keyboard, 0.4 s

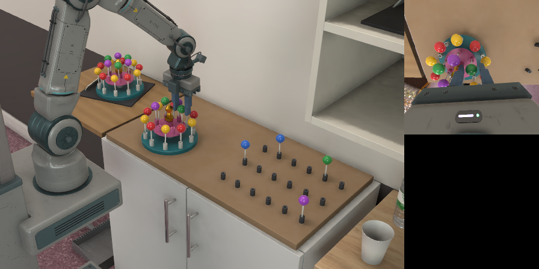R -54 831 1475, 1 100 5, 79 3 -62, 36. Base. Camera 976, 1 53 85, 100 -1 0

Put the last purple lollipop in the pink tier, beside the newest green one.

> d1 r21 s1
